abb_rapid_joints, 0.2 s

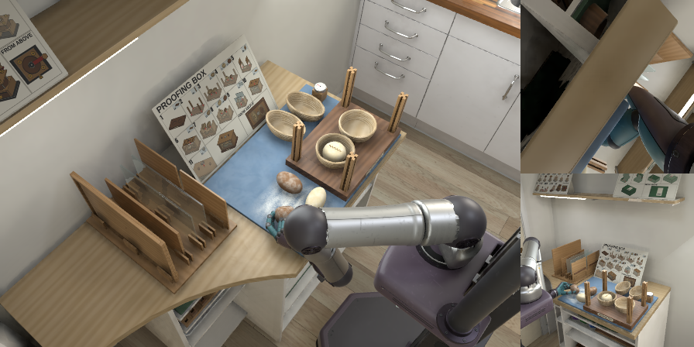R joints -50 81 -5 118 53 -95 -70, 461 110 50, 75 -66 -4, 66 75 0, 55, tips 16 11 124, 24 82 125, 7 81 125, -10 43 56, -22 42 51. Torso joints 812. Base. Camera 37 675 1283, 39 -42 -82, -74 -67 -1
MoveAbsJ [-49.9,80.5,-5.3,118.5,52.9,-95.2,-70.2], vmax, fine, tool0;
g_MoveTo 55.5;
Set_thumb [15.7,11.0,124.3];
Set_index [24.4,81.6,125.3];
Set_middle [6.6,81.4,125.4];
Set_ring [-10.2,42.6,55.6];
Set_little [-21.7,41.7,50.9];
Set_torso [812.0];
Set_base [0.0,0.0,0.0];

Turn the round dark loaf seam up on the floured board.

MoveAbsJ [-49.9,80.4,-5.3,118.6,52.8,-95.1,-70.3], vmax, fine, tool0;
g_MoveTo 41.1;
Set_thumb [15.7,14.0,124.3];
Set_index [24.4,79.6,125.3];
Set_middle [6.6,80.4,125.4];
Set_ring [-10.5,42.1,56.1];
Set_little [-21.3,41.7,50.9];
Set_base [-0.1,-0.1,0.0];
